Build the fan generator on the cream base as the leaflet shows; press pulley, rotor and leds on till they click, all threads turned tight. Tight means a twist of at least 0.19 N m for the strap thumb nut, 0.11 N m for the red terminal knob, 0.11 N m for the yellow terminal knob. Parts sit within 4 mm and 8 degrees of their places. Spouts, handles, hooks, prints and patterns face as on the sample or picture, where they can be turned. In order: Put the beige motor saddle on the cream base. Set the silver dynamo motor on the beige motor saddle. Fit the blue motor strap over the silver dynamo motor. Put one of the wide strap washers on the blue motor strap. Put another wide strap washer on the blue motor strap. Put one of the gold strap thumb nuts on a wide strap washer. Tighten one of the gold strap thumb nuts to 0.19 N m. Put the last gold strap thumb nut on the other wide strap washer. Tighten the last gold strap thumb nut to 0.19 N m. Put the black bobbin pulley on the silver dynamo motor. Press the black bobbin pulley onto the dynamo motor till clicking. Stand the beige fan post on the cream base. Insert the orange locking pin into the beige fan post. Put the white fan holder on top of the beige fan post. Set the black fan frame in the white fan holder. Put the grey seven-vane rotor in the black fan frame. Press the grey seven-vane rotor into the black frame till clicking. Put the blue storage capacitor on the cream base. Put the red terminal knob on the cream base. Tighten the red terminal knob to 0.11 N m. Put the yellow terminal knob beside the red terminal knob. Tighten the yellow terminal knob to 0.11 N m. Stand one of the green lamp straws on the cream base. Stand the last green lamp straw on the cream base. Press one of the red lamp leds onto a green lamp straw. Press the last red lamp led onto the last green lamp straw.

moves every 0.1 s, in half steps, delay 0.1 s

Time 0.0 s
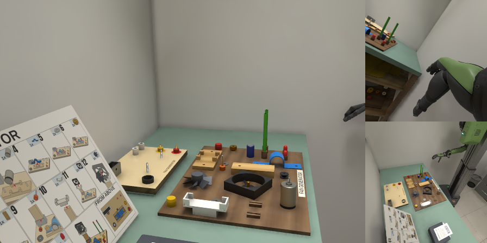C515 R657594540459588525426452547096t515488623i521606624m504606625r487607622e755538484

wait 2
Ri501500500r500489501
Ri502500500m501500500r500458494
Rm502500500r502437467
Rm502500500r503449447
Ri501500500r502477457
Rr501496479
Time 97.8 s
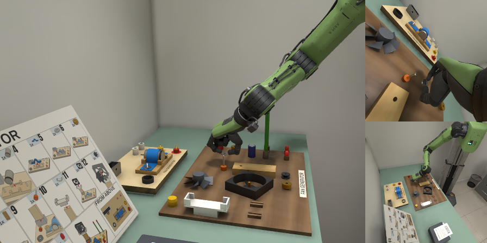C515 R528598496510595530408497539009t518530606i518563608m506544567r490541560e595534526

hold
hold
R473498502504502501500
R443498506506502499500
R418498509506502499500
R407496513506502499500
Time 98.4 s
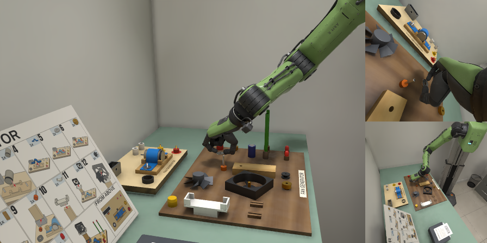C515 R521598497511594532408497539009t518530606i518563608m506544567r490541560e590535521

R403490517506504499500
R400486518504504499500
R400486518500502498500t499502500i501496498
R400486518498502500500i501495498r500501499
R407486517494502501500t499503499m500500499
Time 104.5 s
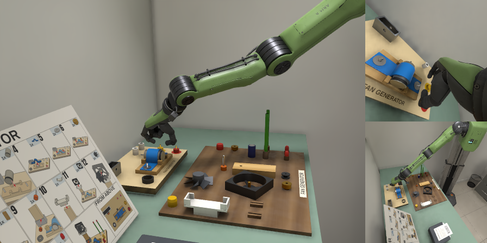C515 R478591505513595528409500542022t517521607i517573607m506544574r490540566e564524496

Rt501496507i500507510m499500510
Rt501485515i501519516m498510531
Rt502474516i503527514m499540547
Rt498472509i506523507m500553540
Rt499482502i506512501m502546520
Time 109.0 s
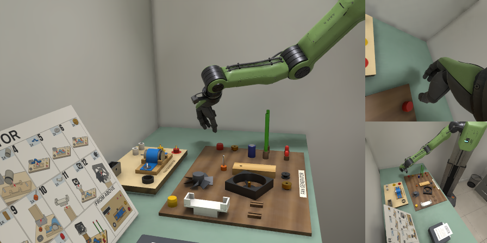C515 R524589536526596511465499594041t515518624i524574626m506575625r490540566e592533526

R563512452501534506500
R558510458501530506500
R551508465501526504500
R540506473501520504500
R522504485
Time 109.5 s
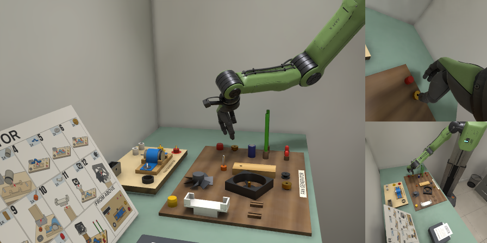C515 R538591526523597506490496599041t515518624i524574626m506575625r490540566e599538524

hold
hold
hold
hold
R502512498498502498500
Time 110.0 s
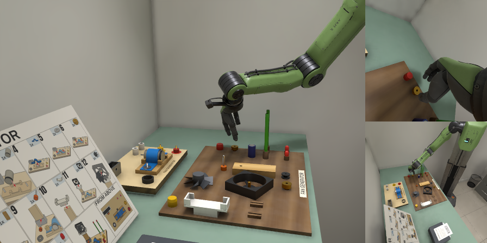C515 R539591525523597506491496599041t515518624i524574626m506575625r490540566e599539524

R504524501
R504534501496502497500
R504534501
R502532498496502499500
R502526500
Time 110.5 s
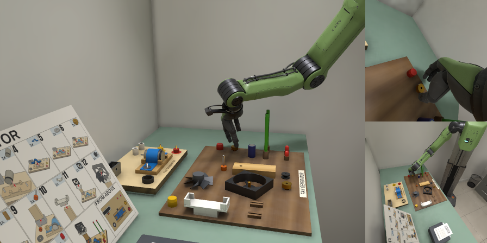C515 R540599525525597503492499600041t515518624i524574626m506575625r490540566e600540521

R502520500498500502500
R502516500
hold
hold
Rt500504500i500496500m500496500
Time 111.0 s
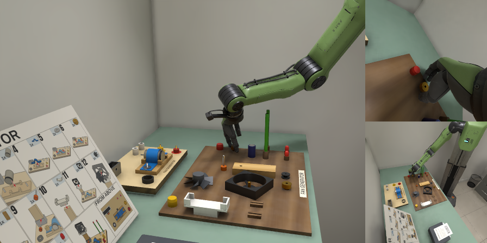C515 R540602525524597502492500600041t515518624i524574625m506575625r490540566e600541521

Rt500505500i500495500
Ri500495500m500495500
Rt500504500i500494500m500495500
Rt500504500i500494500
Rt500504500i500494500m500495500
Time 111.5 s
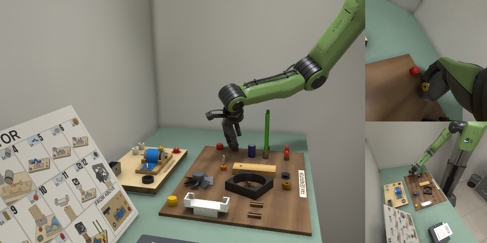C515 R540602525524597502493500600028t515525624i524569626m506567625r490540566e600540521

R500504498t500504500i500493499m500495500
Rt500504500i500493499
Rt500504500i500493499m500495500
Rt500505500i500495500m500495500
Rt500501500i500499500m500499500
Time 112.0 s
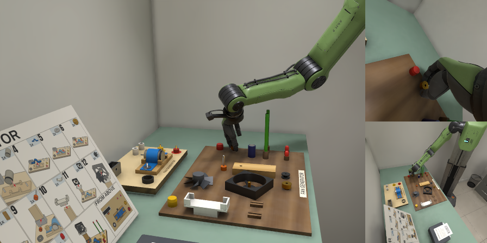C515 R540602525524597502493500600019t515528625i524563626m506562626r490540566e600540521

Rt501507498i499498499m500498499r500500499
Rt501514496i499495498m500495497r500500497
Rt502518494i499492497m500492496
Rt501516495i499491497r500500497
Rt501516495m499492497r500500497
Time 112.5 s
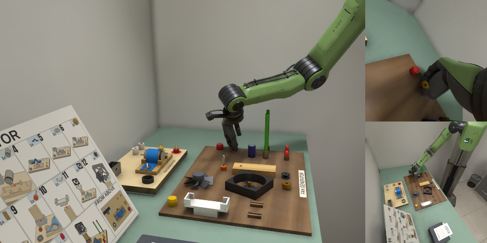C515 R540602525524597502493500600016t515531624i524563625m507562625r490540563e600541521

Ri498491498r500500497
Rr500500497
Rr500500497
R500500498
R495486503500490500500r500501497
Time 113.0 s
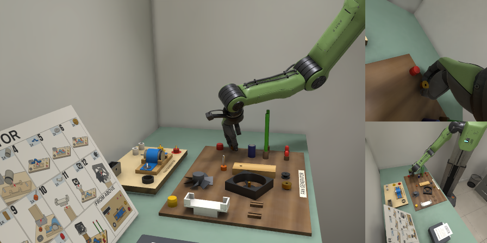C515 R540602525524597502492500600016t515531624i524563626m506561625r490540559e600541521

R484468514502480498500t502513496i499492497m500494497
R456460538505478497500t501511497i499493498m500495498
R433464559505480497500r500501499
R419466571505482497500i499494498
R419466575503482496500t502513497i499493498m500494498r500502499
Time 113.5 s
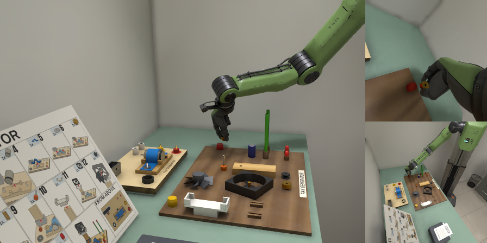C515 R528593536525596509475497597016t515530624i524563625m506561625r490542556e593535525

R423464576502482498500t502515496i498492498
R427462577502482502500t502516495i498491497m500493497
R429462575501482504500
R433466571501482506500
R445470561501484506500
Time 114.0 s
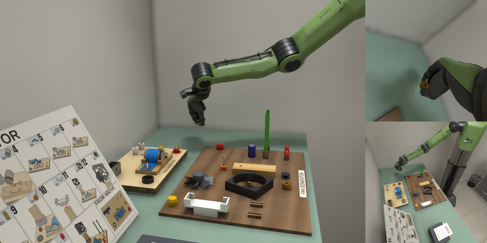C515 R507584558522596514459496591016t515531624i524562625m506561625r490543556e581524526

R459476549501488506500
R478484527501492504500
Rt501511497i499493498m500495498
hold
hold
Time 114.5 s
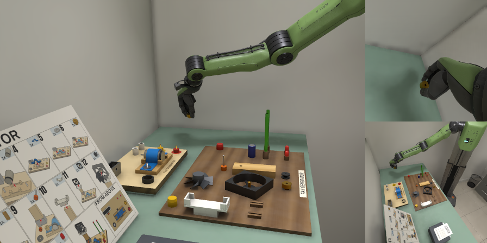C515 R503581563520597516455495589016t515530624i524562625m506561625r490543556e578520527

hold
B500500501
B500500509
B500500525
B500500544
R499498494 B500500559
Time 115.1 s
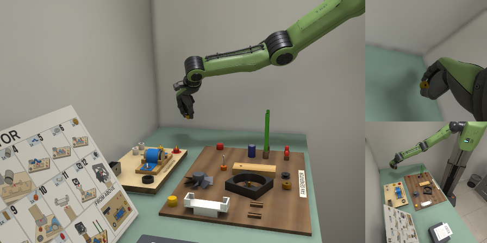C515 R499581556519597516451495587016t515530624i524562625m506561625r490543556e574520521

R499498494 B500500567
B500500569
R500500498 B500500564
B500500555
B500500541
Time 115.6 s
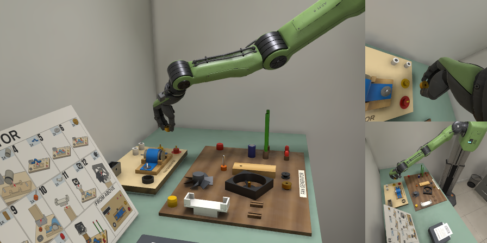C515 R481581513515597520432495574016t515530624i524562625m506561625r490543556e562520497

R500500502 B500500523
R501500504
R501500506
hold
hold
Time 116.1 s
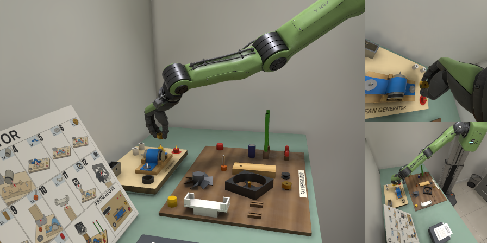C515 R478582502513597521428495569016t515530624i524562625m506561625r490543556e561520493

hold
hold
hold
hold
R500496500
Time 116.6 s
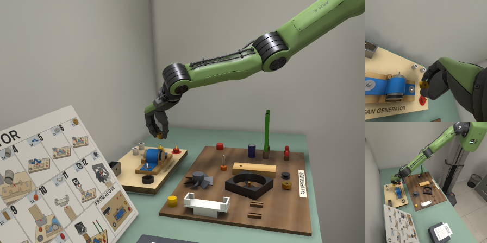C515 R478581502513597521428494570016t515530624i524562625m506561625r490543556e561520493

R500490500e500490500
R500484500e500484500
R502486500e500486500
hold
hold
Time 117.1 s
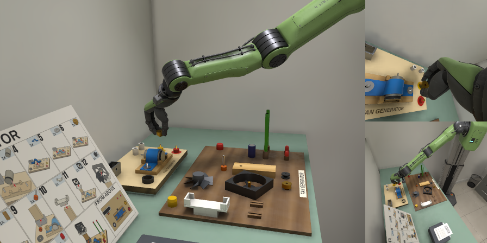C515 R478579502513597521428494570016t515530624i524562625m506561625r490543556e561518493

Rt501511497m501496499
hold
hold
R500512500498500500500
R499532504496500501500
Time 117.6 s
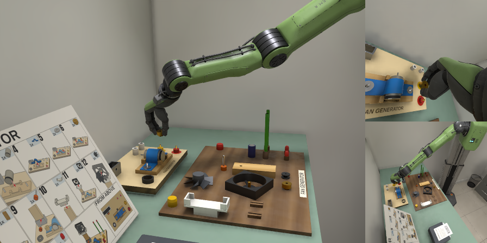C515 R478580502513597521428495570017t515530624i524562625m507562625r490543556e561518493

R499544504494498501500
R499544504494498501500
R500528502
hold
hold
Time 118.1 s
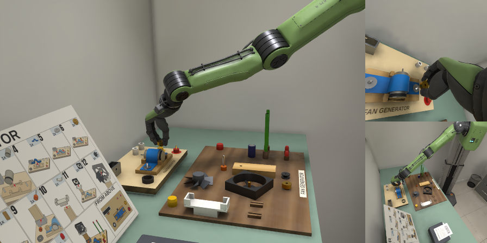C515 R478588503513598517428497569017t515530624i524562625m507562625r490543556e560519490

R500506498500500502500
R501510496498500502500
hold
R500502498
R500500500
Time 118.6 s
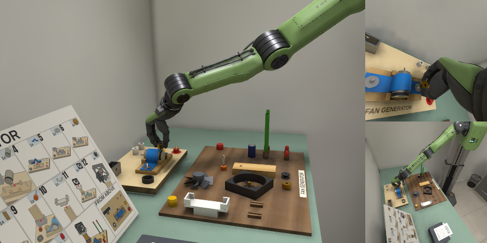C515 R478590503512598516428498569017t515530624i524562625m507562625r490543556e561519490

hold
hold
R500506500e500508502
R500516500e500518502
R500520500e500522500
hold
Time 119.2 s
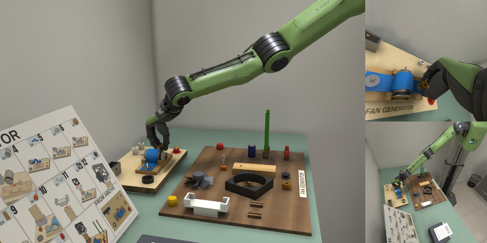C515 R478593503512598516428497569017t515530624i524562625m507562625r490543556e561522490

hold
Rt502512497i498492498m499494498
Ri498492497
Rt502511497m500495497
Rt502509498i499494498m500496498
Rt501504499i500498499m500499499
Rt500499500i500501501m500501501
Rt500498500i500503500m500503500
Rt500496500i500504500m500504500
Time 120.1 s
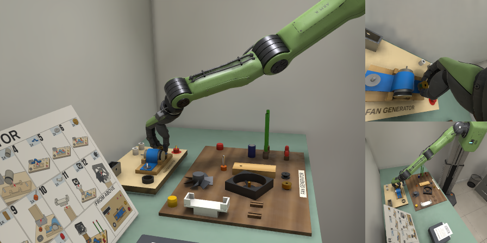C515 R478593503512598516428498569019t515529624i524564626m506562626r490543556e560522490

R500500500t500495500i500506500m500507500r500499501
Rt500495500i500506500m500507500r500498505
Rt500497500i499504500r500497506
Ri499501500m500502500r500498507
Rr500499505
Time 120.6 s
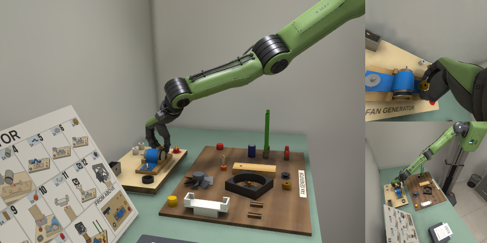C515 R478593503512598516428498569033t514523624i524571625m506571625r490540562e560522490

Rr500500504
hold
hold
R498502502501492496500
R494504503503482490500
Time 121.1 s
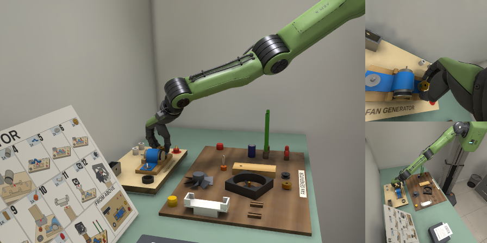C515 R478593503512598516426498568033t514523624i523570626m506571625r490540566e560522490

R496504501508474489500
R498502498512468490500
R501500496516458490500
R501500494519450491500
R503502494523446491500
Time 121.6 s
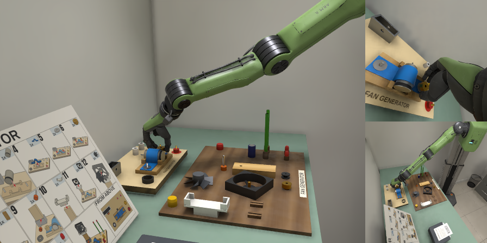C515 R477593503513593535407500536033t514523624i523570626m506571625r490540566e562524492

R503502494523446493500
R503502496519452497500
R503502496516460498500
R503500496512470500500
R502500498508478499500t501505500i500495500m500495500
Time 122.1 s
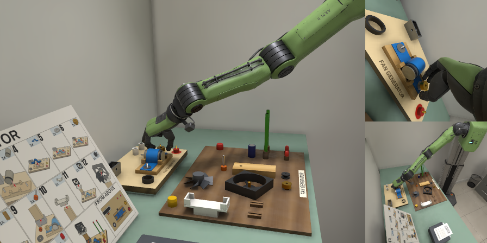C515 R477593503500586550400500501033t514523624i523570626m506571625r490540566e568527500

Ri500494500
Rt500505500i500494500m500495500
Rt500504500i500494500m500494500
R500500498498502500500t500499500i500494500m500495500
R498500500496508501500t500499500i500498500m500494500
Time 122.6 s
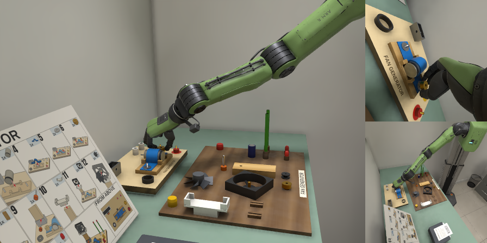C515 R477594503498586552400500497021t515527625i524563626m506562626r490540566e569527501

R498500500492518501500i500499499m500494499
R500498502490528501500m500494500
R498496502486538502500m500495500
R497498504479550503500t501507499i500496499m500498499
R497498504475558507500t501513497i499493499m500496497r500500498
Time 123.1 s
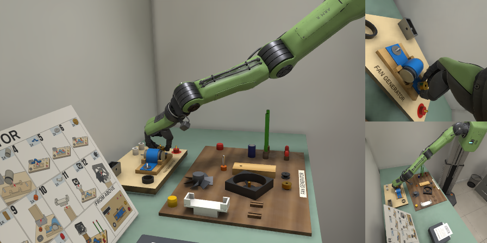C515 R477594503510591540403500525018t514526625i524562625m506557626r490540566e564525495

R499496504474564511500t502515496i499493498r500500497
R501496504474566514500t503516496i499494498m500494497
R501496504475566519500t504518495i499493497m499493496r500500497
R501496504477566521500t504520494i499491497m499492496r500500497
R501496504481564524500t505522493i498490497m499491496
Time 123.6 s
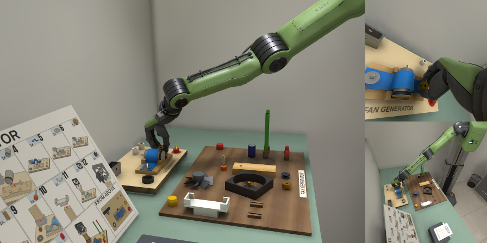C515 R478594504511599509438500578015t513528624i524559625m506556624r490540561e558520487

R502496502482564528500t506524492i498489496m500491496r500500497
R502498502485564532500
R502498500487562533500r500501497
R502498500489554533500i498490496
R500498498494542529500
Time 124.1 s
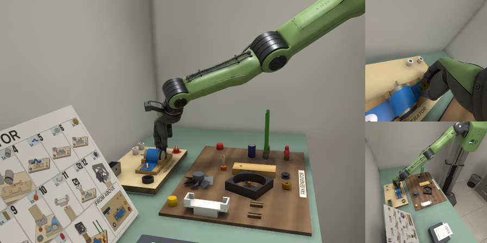C515 R478594504488599498482500598014t512528624i524559625m506556624r490541557e558521486

R498498498494532525500t507525491r500501499
R498500500495522522500
R496500499498512514500
R494498499
hold
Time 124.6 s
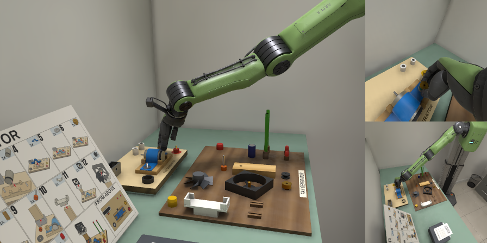C515 R479594504474597499499501600014t513529624i524559625m506556624r490542556e561523489

hold
R496500499500498500500t504513497i499494498m500496499
R498500500t500501500i500499500m500499500
R498500500500498498500t500498500i500502500m500501500
R498500500500496498500t500497500i500503500m500503500
R496500499501492494500t500497500i500504500m500504500
R496498499501488490500t501494500i500508500m500511500r500499502
